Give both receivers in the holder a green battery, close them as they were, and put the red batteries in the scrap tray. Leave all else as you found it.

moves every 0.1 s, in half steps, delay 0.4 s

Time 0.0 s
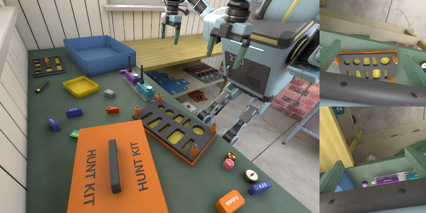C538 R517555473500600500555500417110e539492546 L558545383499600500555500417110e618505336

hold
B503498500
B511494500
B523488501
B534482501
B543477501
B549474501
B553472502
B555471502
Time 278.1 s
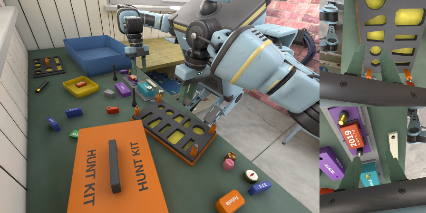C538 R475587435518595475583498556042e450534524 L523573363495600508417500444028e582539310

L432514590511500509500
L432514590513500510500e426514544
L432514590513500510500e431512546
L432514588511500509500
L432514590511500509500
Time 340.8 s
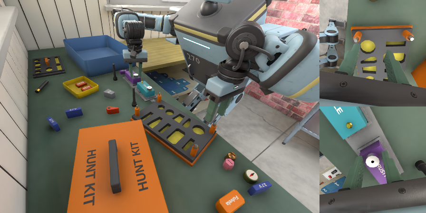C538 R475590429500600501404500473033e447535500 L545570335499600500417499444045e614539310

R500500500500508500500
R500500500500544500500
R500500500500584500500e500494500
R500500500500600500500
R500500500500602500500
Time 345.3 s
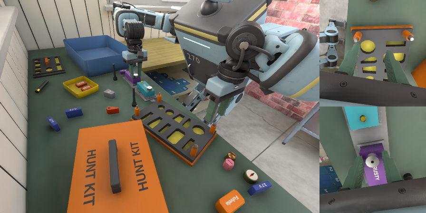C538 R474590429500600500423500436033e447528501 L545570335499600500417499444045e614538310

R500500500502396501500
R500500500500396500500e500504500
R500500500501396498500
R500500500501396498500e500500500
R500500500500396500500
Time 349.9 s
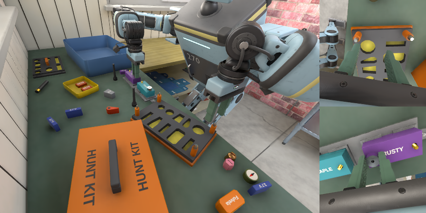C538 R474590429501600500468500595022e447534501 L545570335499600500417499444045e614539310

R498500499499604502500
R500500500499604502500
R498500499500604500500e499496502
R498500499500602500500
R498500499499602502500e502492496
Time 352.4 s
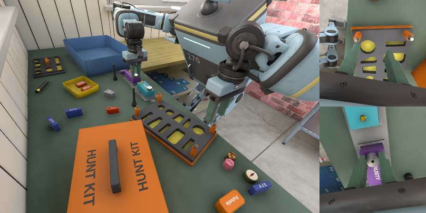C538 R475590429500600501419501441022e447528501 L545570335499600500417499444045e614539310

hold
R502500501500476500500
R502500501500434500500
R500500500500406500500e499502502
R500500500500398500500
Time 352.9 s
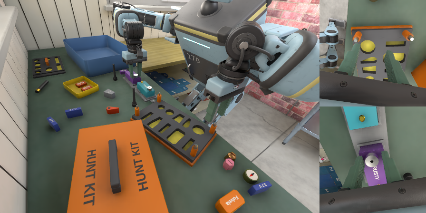C538 R474590429500600501419501442033e447528501 L545570335499600500417499444045e614539310

R500500500500398500500
R500500500500398500500e499504502
R500500500500396500500
R500500500500396500500
R500500500500396500500e501500498
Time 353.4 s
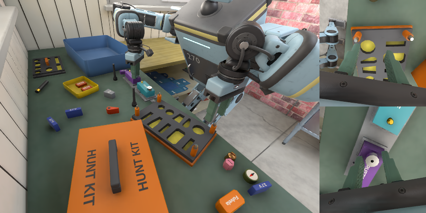C538 R474590429500600500487500401033e447530501 L545570335499600500417499444045e614539310

R500500500500396500500
R500500500500396500500
R500500500502398501500
R500500500502398501500e500500496
R500500500500396500500
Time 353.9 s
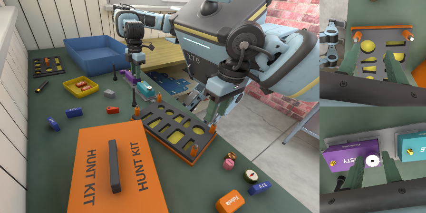C538 R474590429500600500576500435033e447530501 L545570335499600500417499444045e614539310

R500500500500396500500
R499500502500396500500e501504498
R500500500500396500500
R500500500500398500500e501502498
R500500500500398500500
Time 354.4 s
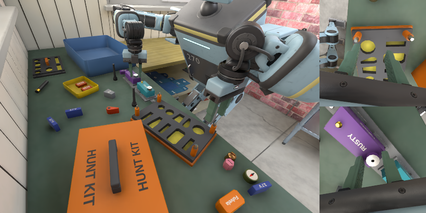C538 R474590429500600500596500527033e447532501 L545570335499600500417499444045e614539310

R500500500500396500500e500500500
R500502500500396500500
R500500500500396500500
R500500500500396500500e500502500
R500500500500398500500
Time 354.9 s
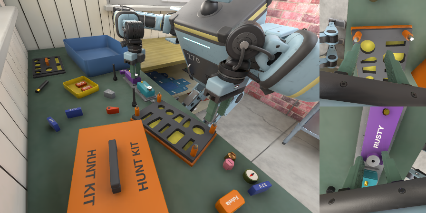C538 R474590429500600500530500595033e447533501 L545570335499600500417499444045e614539310

R500500500500398500500
R500500500500396500500e499502502
R500500500500396500500
R500500500500396500500
R500500500500396500500e500500500
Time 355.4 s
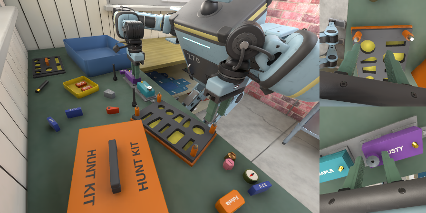C538 R474590429501600500437500578033e447534501 L545570335499600500417499444045e614538310

R500500500500396500500
R500500500500420500500
R500500500500462500500
hold
hold
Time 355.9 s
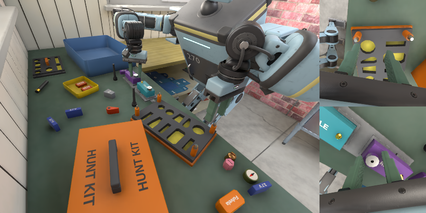C538 R474590429500600500400500490033e447535501 L545570335499600500417499444045e614538310

R500500500500502500467
hold
hold
hold
R498500499500506500500
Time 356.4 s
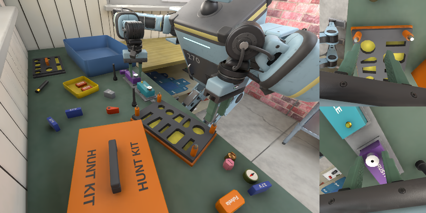C538 R474590429500600501403500474024e447535501 L545570335499600500417499444045e614538310

R500500500500544500500
R500500500500584500500e501494498
R500500500500600500500
R498500499500604500500
R498500499500604500500e501496498
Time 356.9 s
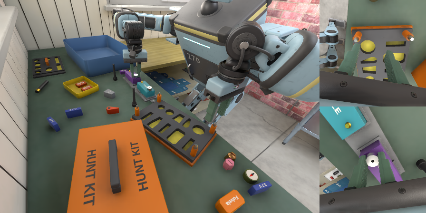C538 R474590429501600501401501488020e447535501 L545570335499600500417499444045e614538310

R500500500500604500500
R500500500499604502500e500490504
R500500500499604502500
R498500499500606500500
R498500499500606500500
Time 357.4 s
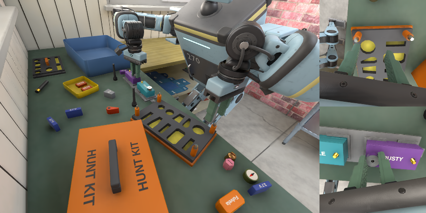C538 R475590429501600501435500576020e447534501 L545570335499600500417499444045e614539310

R498500499500604500500e501494498
R498500499500604500500
R498500499499604502500
R498500499499604502500e501492498
R498500499500604500500 Le500500500
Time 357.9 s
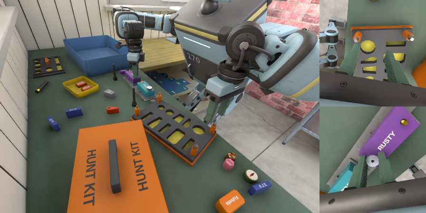C538 R475590429501600501528499596020e447533501 L545570335499600500417499444045e614539310

R498500499500604500500
R498500499500604500500
R498502499499606502500
R498500499499606502500
R498500499500604500500e501494498
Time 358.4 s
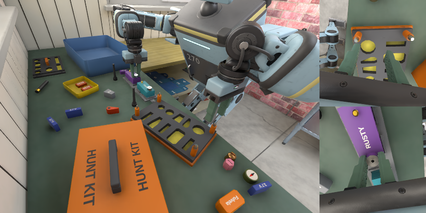C538 R475590429501600500596499529020e447531501 L545569335499600500417499444045e614539310

R498500499500604500500
R498500499499604502500
R498500499499604502500e502492496
R498500499500604500500
R498500499500604500500e502488496
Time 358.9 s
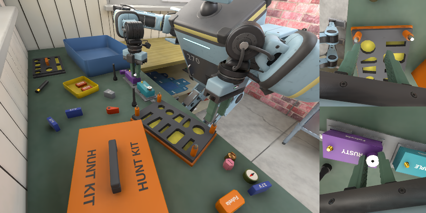C538 R474590429501600500576499435020e447531501 L545570335499600500417499444045e614539310

R500500500501602503500
R497500501499592502500
R497500501500580500500
R498500499500566500500
R498502499500550500500
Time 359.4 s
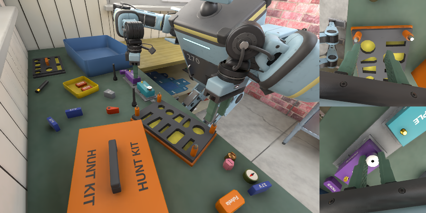C538 R475590429500600501489501401020e447529501 L545570335499600500417499444045e614539310

R500502500500528500500
R500500500500512500500
hold
hold
R498500499500504500513
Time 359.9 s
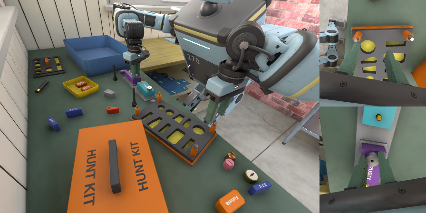C538 R474590429501600501441501419021e447529501 L545570335499600500417499444045e614539310

hold
hold
hold
R502492501
R502478501e503484499
R501466492500488500500e504476491
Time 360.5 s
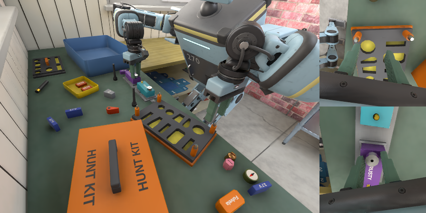C538 R474590429501600501440501420034e447529501 L545570335499600500417499444045e614539310

R502458477500468500500
R502462466500448500500
R503470458500428500500
R504482456500416500500
R504488456500412500500e503496460
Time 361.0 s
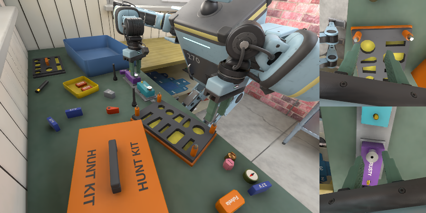C538 R475585428501600501445501416034e448525499 L545570335499600500417499444045e614539310

R503492458500412500500
R503494458500412500500
R504496456500412500500
R504494456500412500500e508502458
R504494456500412500500e509498460
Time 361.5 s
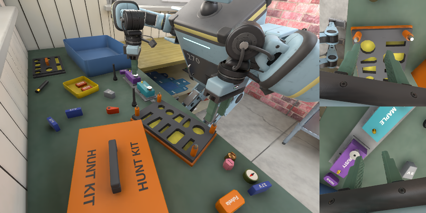C538 R475578416500600500515500401034e449524487 L545570335499600500417499444045e614538310

R504492456498412499500
R503494458498412499500
R501494457500412500500
R502494455500412500500
R504494456500414500500e515498461
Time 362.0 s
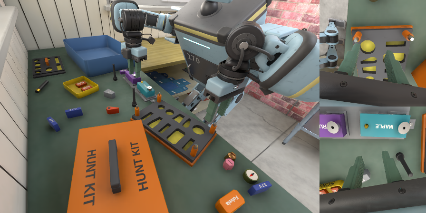C538 R476576404500600501584500445034e451526475 L545570335499600500417499444045e614539310

R504494456499420502500
R504494451499430502500
R504500456500450500500
R503508469500472500500
R501510483
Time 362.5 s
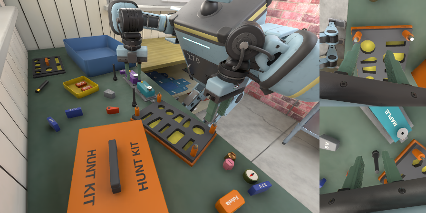C538 R477575392501600501597499524034e455527464 L545570334499600500417499444045e614538310

hold
R500500500498500499500
hold
R500500500500500500500
R500508500500500500491
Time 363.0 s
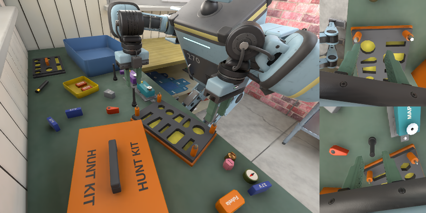C538 R478576383500600501584499554034e458528457 L545570335499600500417499444045e614538310

R500524500
R498546499
R498568499e497528501
R500572500
R500554500
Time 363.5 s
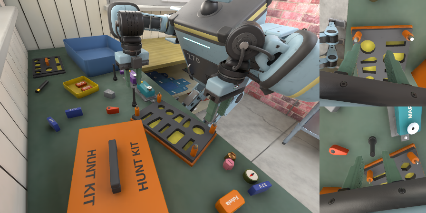C538 R478577383501600500584499554025e457530457 L545570335499600500417499444045e614538310

R500534500
R498518499
R498510499
hold
hold
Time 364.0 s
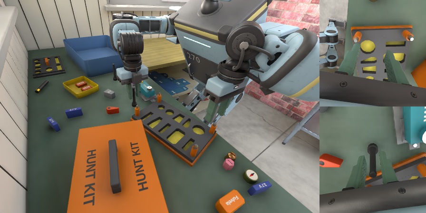C538 R478593383501600501584499554025e457537457 L545570334499600500417499444045e615538310

hold
R502500501500498500475
hold
R500500500
hold
R500490500500498500500
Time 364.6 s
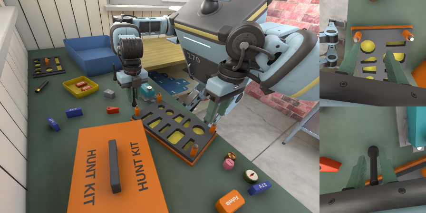C538 R478594383501600500584499554025e457538457 L545570335499600500417499444045e615538310

R499474502500494500500
R500460504500474500500
R501454512500444500500
R504454517500420500500
R506462522500410500500e493478516
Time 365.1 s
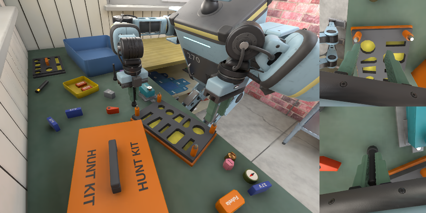C538 R478593383501600500583499556010e457537457 L545570334499600500417499444045e615538310

R504468526500406500500e493480516
R505474528500404500500e491490520
R506478531500404500500e490496522
R504480535500404500500e490496524
R506484536500404500500e490494528
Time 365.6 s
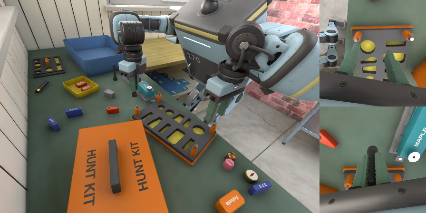C538 R479581388500600500533500595010e455531461 L545570335499600500417499444045e615538310

R507486538500404500500
R507488538500404500500
R507494538503406499500
R505492537502406501500
R507494538500404500500e490500533
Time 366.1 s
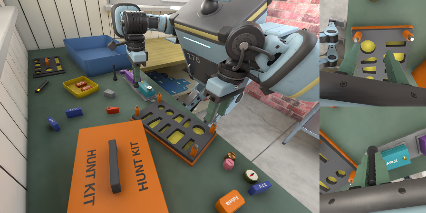C538 R480576397500600500445500583010e452530469 L545569334499600500417499444045e615537310

R508494541501408498500
R507496543501416498500
R506500540500436500500
R506508531500464500500
R503508519500486500500
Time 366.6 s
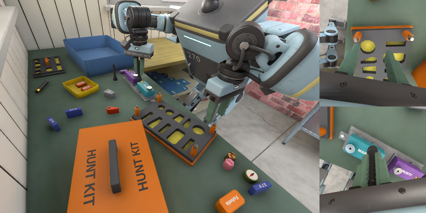C538 R482574408500600500400500507010e450531477 L545570334499600500417499444045e615537310

R501504507
hold
hold
hold
R500512500500498500500
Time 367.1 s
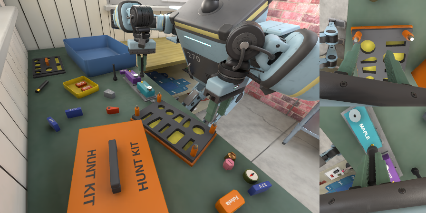C538 R483574416500600500405500467010e448534483 L545570335499600500417499444045e615537310

R500524500
R499526502
R500522500
R500520500
R500520500
R500514500
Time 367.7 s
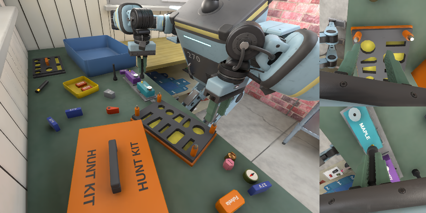C538 R484578416500600500406500467010e448536483 L545570334499600500417499444045e615537310

R500508500500506500500
R500504500500544500500
R500502500500582500500
R500502500500598500500e500494500
R498502499500602500500
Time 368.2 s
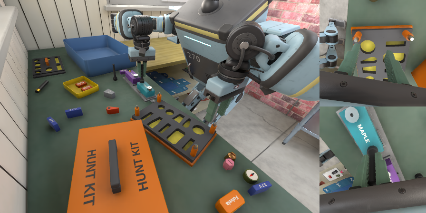C538 R484583416500600500406500467010e448539483 L545570335499600500417499444045e615537310

R498502499500604500500
R500502500500604500500e500496500
R500502500500602500500
R498502499500602500500
R498502499500602500500
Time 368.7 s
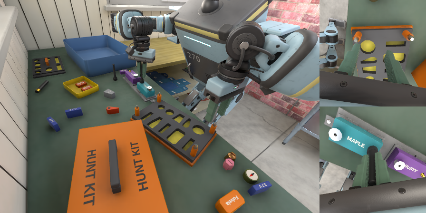C538 R484583416501600500411500545010e448538483 L545570335499600500417499444045e615537310

R498502499500602500500e500494500
R499502502500602500500
R499502502500604500500
R499502502500604500500e502492501
R499502502502602501500
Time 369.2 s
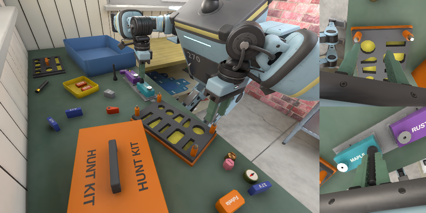C538 R484583416501600500487500599010e448537483 L545570335499600500417499444045e615537310

R499502502502602501500
R499502502502602501500
R499502502500602500500e500492500
R499502502500602500500
R499502502500602500500
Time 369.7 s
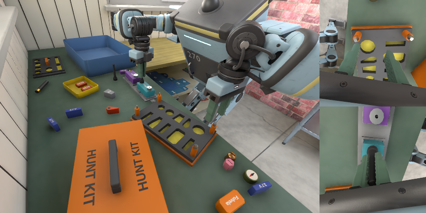C538 R484583416500600500575500566010e448536484 L545570334499600500417499444045e615537310

R499502502502602501500
R499502502501602498500e500496500
R501502503500602500500
R501502503502602501500
R499502502500602500500e500496500
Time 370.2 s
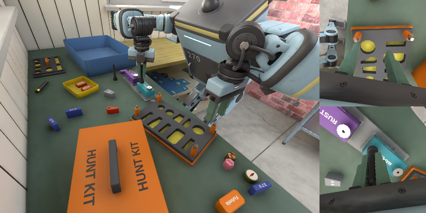C538 R483583416500600500597500475010e448535484 L545570334499600500417499444045e615537310

R499502502500602500500
R500502500500602500500
R500502500500602500500e502490501
R500502500500602500500
R500502500500602500500
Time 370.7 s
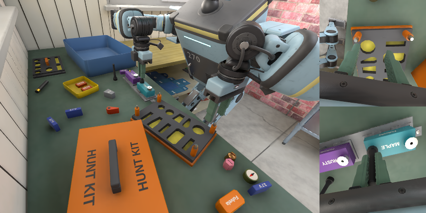C538 R483583416500600500534500406010e448534484 L545570335499600500417499444045e615538310

R500502500500596500500
R500502500500560500500e501492498
hold
R500502500500504500500
hold
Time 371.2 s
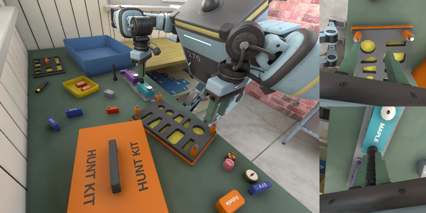C538 R483583416500600500442500419010e448533484 L545570335499600500417499444045e615537310

hold
R500502500500498500512
hold
hold
hold
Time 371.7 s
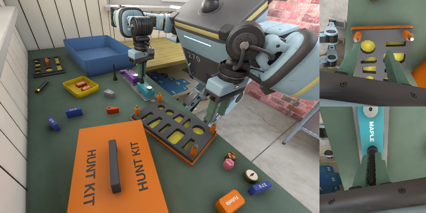C538 R483583416500600500428501431010e448532484 L545570335499600500417499444045e615537310

R500498500500492500500
R501498498500456500500
R501500498500418500500
R500500500500400500500
R500500500500398500500e500500500
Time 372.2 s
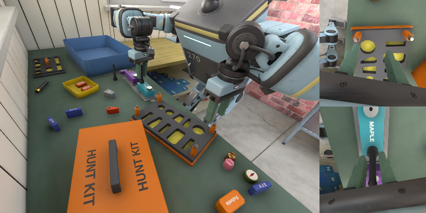C538 R483583416500600500429501430022e448532484 L545570335499600500417499444045e615537310

R500500500500398500500
R500500500500396500500
R500500500500396500500
R500500500500398500500
R500500500500398500500e501500498
